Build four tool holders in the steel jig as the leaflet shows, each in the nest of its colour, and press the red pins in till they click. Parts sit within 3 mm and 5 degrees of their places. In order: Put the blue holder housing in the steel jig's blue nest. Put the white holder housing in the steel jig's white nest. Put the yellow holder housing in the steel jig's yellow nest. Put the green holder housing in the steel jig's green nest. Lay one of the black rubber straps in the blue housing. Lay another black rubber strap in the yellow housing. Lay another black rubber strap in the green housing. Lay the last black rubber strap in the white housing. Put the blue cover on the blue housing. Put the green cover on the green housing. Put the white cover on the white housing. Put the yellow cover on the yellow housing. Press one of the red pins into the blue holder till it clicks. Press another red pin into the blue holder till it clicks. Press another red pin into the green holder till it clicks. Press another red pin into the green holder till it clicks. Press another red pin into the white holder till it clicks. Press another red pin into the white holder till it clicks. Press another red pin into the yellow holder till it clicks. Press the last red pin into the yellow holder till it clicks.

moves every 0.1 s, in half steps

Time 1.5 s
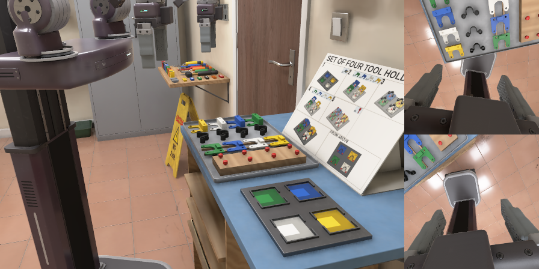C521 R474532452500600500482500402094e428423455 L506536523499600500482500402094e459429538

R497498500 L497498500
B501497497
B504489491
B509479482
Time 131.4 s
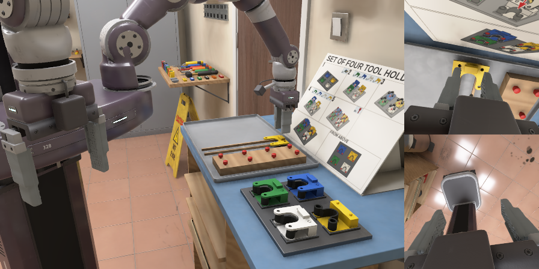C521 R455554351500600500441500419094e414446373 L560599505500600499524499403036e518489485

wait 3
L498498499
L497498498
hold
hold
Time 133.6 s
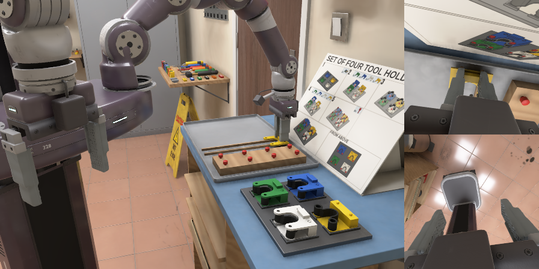C521 R455554351500600500441500419094e415446373 L560606504500600500523500403025e520494486

L498494499
L498476499
L498456496
L499440477
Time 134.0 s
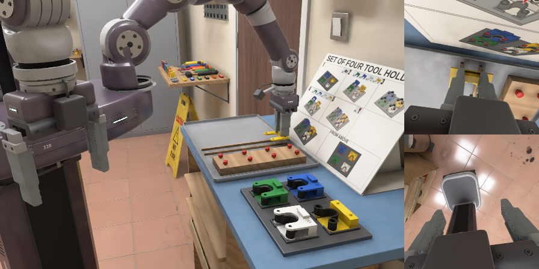C521 R455554351500600500441500419094e415446373 L560600504501600500523500403025e519490485

L502434452
L505448422
L504470399
L504488389
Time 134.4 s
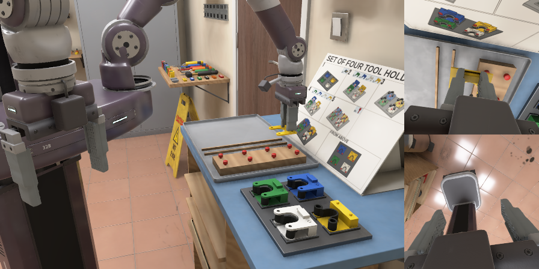C521 R455554351500600500441500419094e415446373 L562591487501600501523501403025e517481476

L506494386
L508496387
L505498388
L503500386497500500500
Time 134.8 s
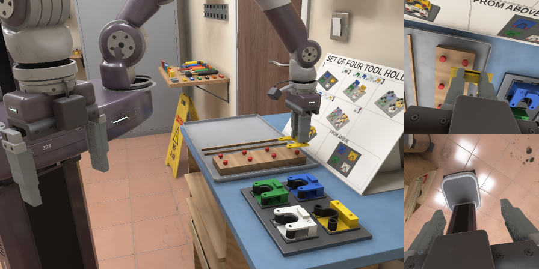C521 R455554351500600500441500419094e415446373 L564591463500600501523501403025e518480462

L505498388
L506498386
L506498386
L506498386
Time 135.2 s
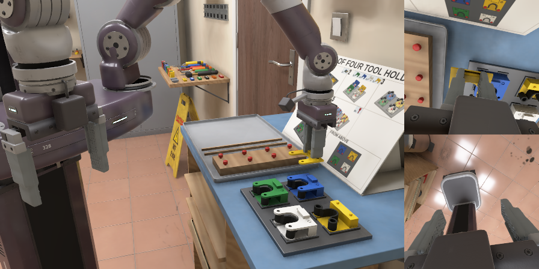C521 R455554350500600500441500419094e414446373 L566591440500600501523501403025e519482448

L505498388
L506498386
L505500388
L506502389
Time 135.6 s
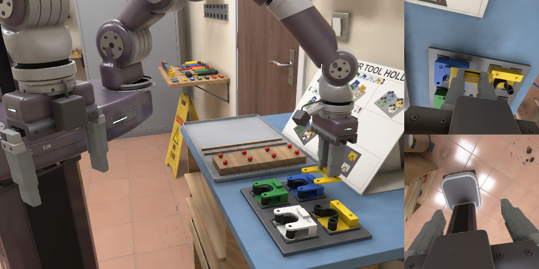C521 R455554350500600500441500419094e414446373 L568591416500600501523501403025e519486435

L506506393
L504512412
L502518435
L500522463
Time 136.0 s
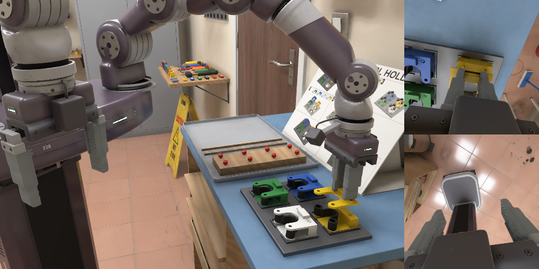C521 R455554350500600500441500419094e414446373 L570594399500600501523501403025e520494425

L498524486
L500518497
L500510500
hold
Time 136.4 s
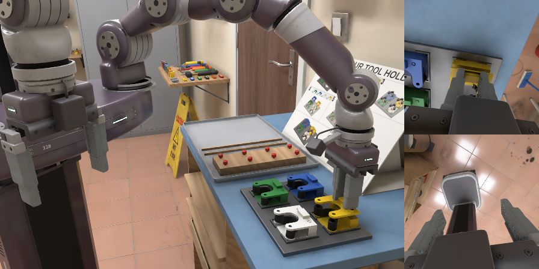C521 R455554350500600500441500419094e414446373 L570598399500600500523500403025e520498423

hold
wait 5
L498498503
hold
hold
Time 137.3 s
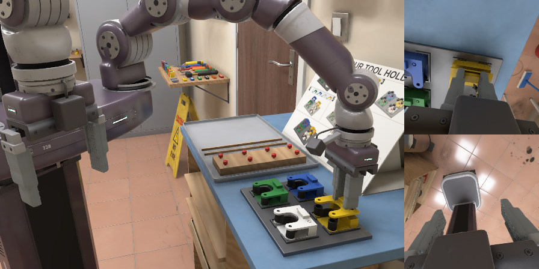C521 R455554350500600500441500419094e414446373 L570597399500600500523500403025e520498423

hold
L497500500
L499502502
L499506502
L499510502
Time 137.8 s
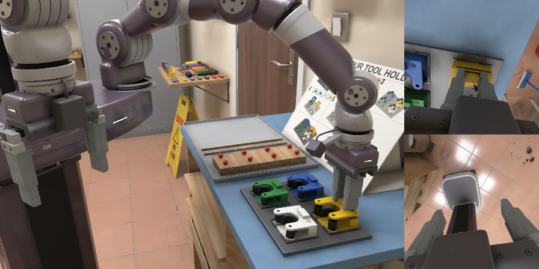C521 R455554350500600500441500419094e414446373 L570599399500600500523500403025e521498423

L497512500
L497512500
hold
hold
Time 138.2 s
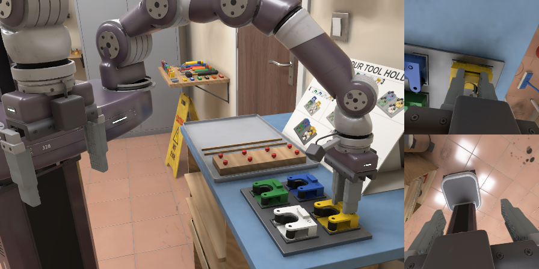C521 R455554350500600500441500419094e414446373 L570600399500600501523500403025e521500423

hold
L497502500
L497500500500500500512
hold
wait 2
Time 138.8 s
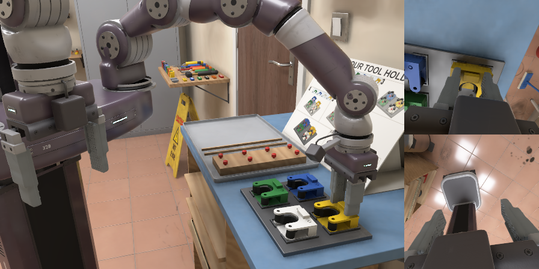C521 R455554350500600500441500419094e414446373 L570600399500600501523501403037e521500423

L499496502
L498480503
L496462509
L487458535
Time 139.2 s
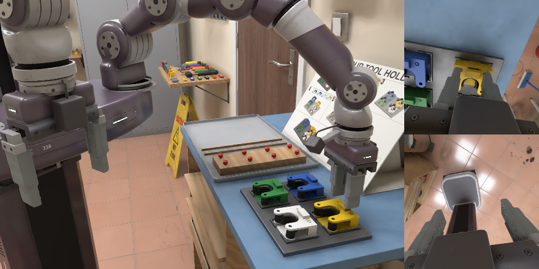C521 R455554350500600500441500419094e414446373 L570596400500600501523500403037e520497424

L479462564
L472474586
L468484598499500502488
L468492603
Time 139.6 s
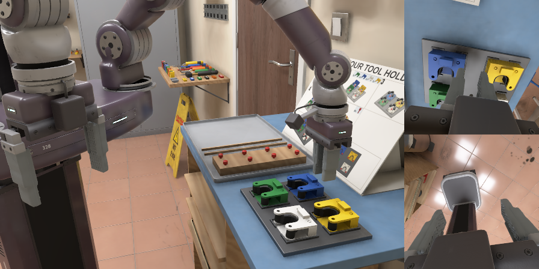C521 R455554350500600500441500419094e414446373 L564591418500600499523499403025e517485433

L468496603502500501500
L467500600
L466500601
L468498603
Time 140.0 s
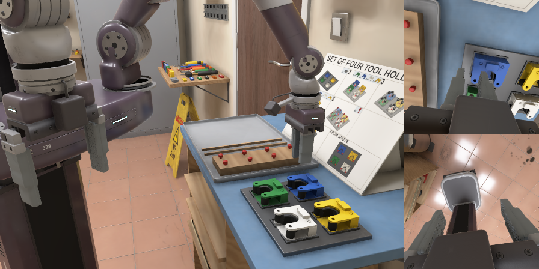C521 R455554350500600500441500419094e414446373 L557591437500600499523499403025e515478445

L468498603
L467502600
L470508597
L474514580
